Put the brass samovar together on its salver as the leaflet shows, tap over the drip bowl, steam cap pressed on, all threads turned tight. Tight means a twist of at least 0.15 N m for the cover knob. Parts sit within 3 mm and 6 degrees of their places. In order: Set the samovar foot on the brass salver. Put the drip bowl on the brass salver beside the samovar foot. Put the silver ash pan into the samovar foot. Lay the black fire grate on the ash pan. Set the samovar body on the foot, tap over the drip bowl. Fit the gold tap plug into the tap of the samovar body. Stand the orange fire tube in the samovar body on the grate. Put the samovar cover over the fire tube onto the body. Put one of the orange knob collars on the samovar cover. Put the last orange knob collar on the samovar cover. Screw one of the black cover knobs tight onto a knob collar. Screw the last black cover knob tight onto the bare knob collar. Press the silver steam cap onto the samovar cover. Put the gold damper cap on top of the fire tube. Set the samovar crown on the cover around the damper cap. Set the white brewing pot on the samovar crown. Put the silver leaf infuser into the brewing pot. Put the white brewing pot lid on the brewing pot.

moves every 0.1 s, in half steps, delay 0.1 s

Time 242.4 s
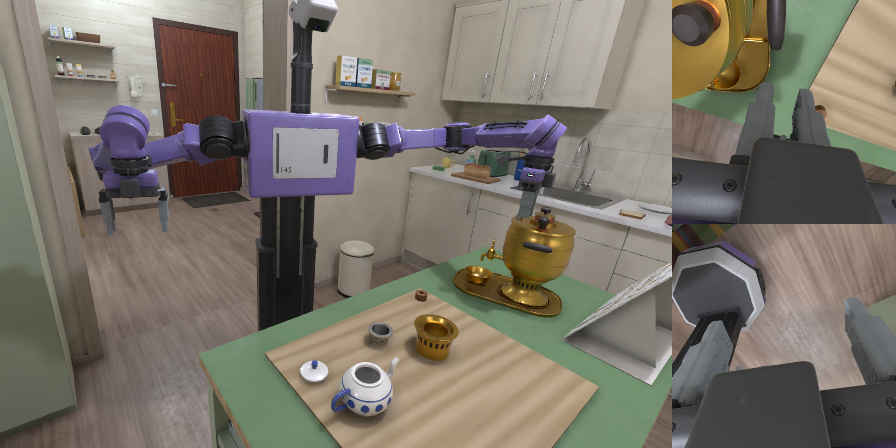C520 R395577433500600500406500466094e348554496 L630572478500600500433501426019e605524557

L407568427498520500500
L407568427498520500500e502494448
L407568427498520500500e500496440
L407568427500520502500e497494430
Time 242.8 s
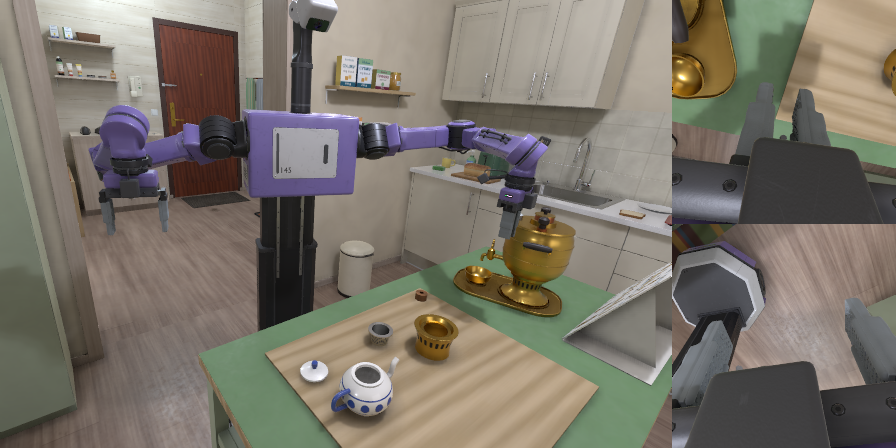C520 R395577433500600500406500466094e348554496 L614583466501600501425501434019e605523548

L407568427498520502500e495498427
L407568427498520502500
L407568425498520500500
L407568427498520500500
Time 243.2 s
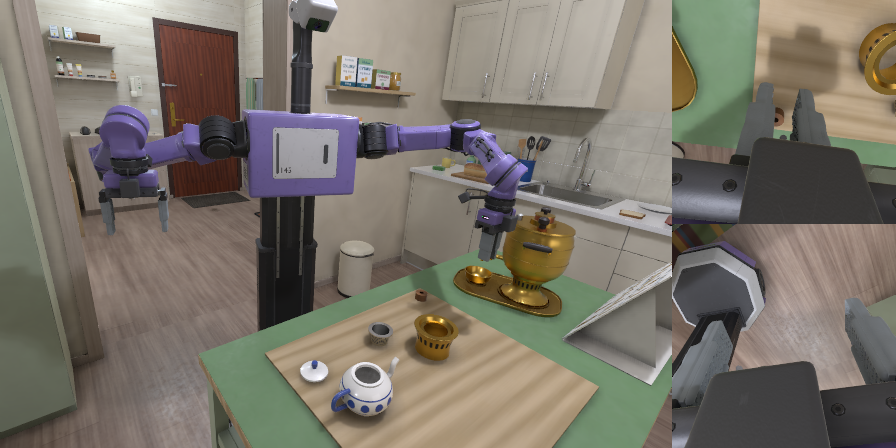C520 R395577433500600500406500466094e348554496 L598594453500600501418500443019e603522535

L407568427498520500500
L407568427498520500500e471518408
L409568425498518500500e465526407
L411568427498518502500
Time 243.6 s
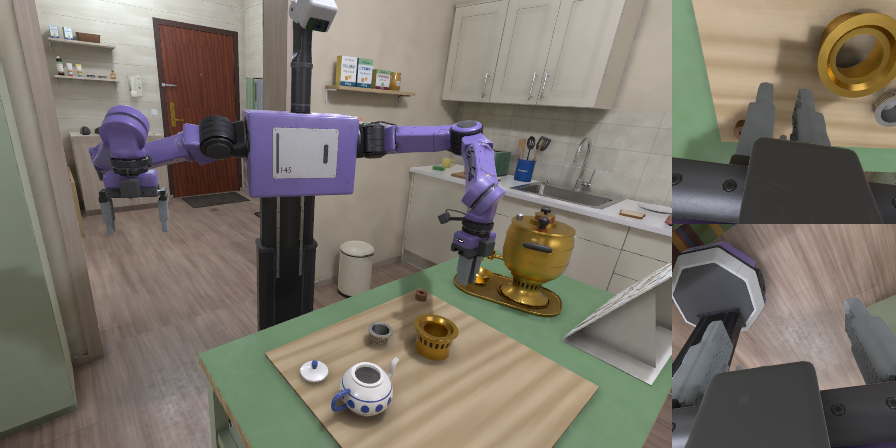C520 R395577433500600500406500466094e348554496 L583606441501600501412501453019e598524519

L420564436498516502500
L433558449498514500500
L454552465498508500500
L472546476
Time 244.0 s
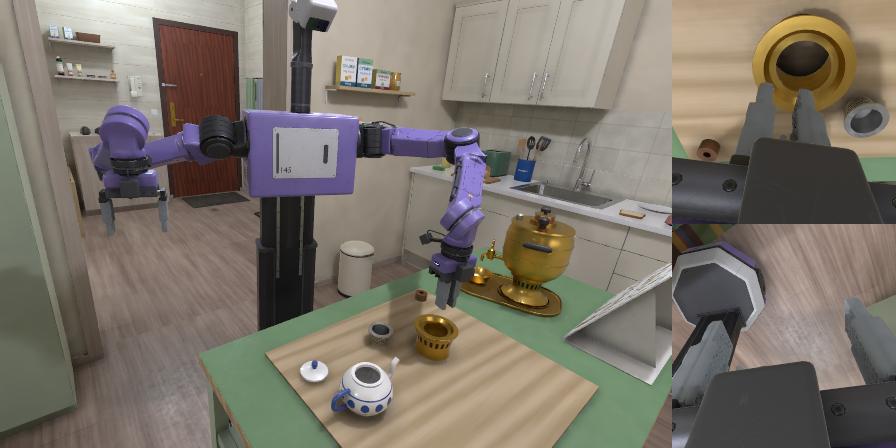C520 R395577433500600500406500466094e348554496 L570616432500600501408500460019e591528506

L487536487
L494524494
hold
hold
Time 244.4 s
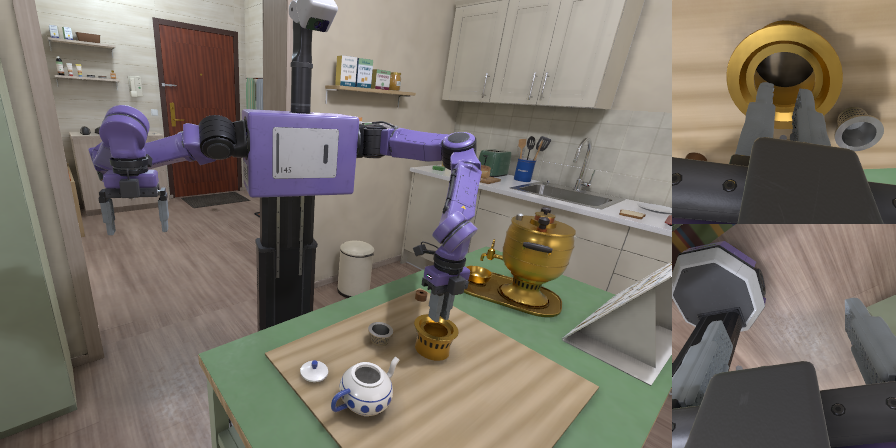C520 R395577433500600500406500466094e348554496 L569621430500600500408500460019e589531503

L500502500
hold
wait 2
L500514500e500512498
L498530500e496522496
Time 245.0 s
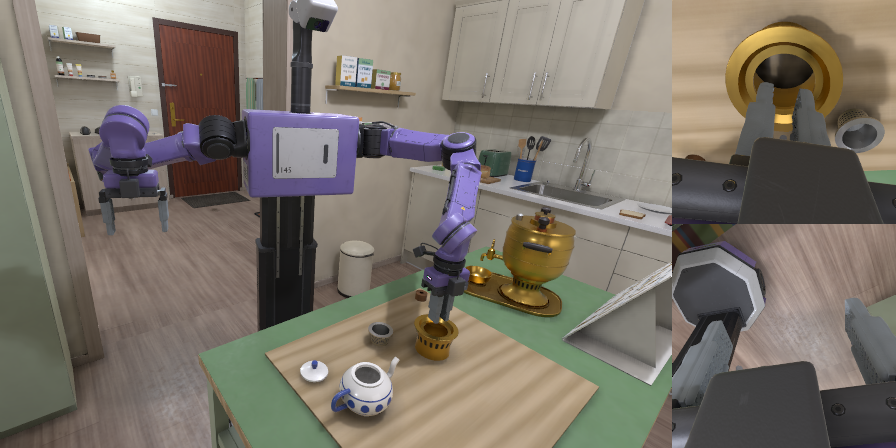C520 R395577433500600500406500466094e348554496 L569621430500600500408500460019e589531503

L498546500
L500552500
L502544500
L502530502
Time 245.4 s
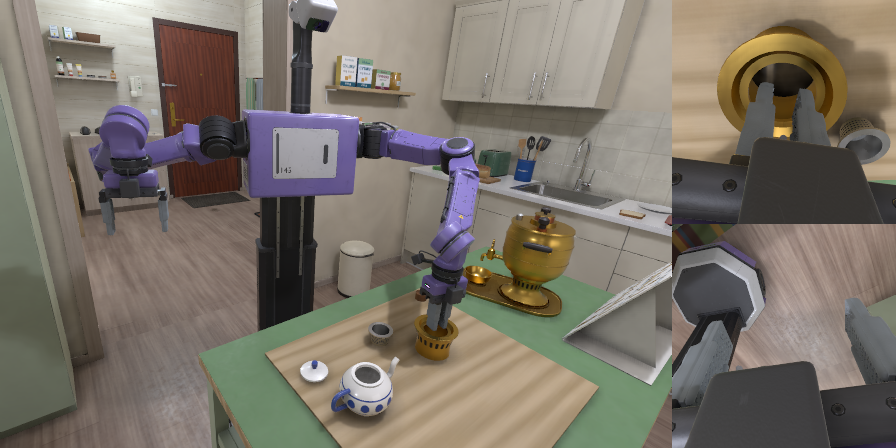C520 R395577433500600500406500466094e348554496 L568629430500600500408500460019e588536502

L500516502
L498506500500500500518
hold
hold
